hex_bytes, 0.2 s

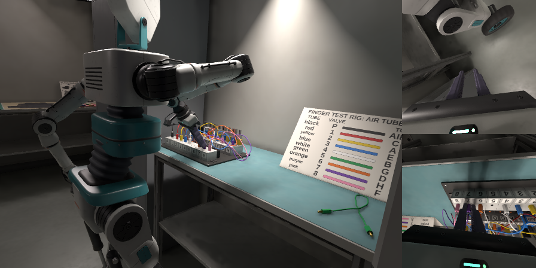R 22 283 1065, 51 81 28, -48 0 88, 12. L -498 694 1165, 49 85 17, -82 52 -23, 30. Base. Camera 1207, 1 21 98, 100 -5 0

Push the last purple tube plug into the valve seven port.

82580682C800800800FFA800800800800800800C4C800800800
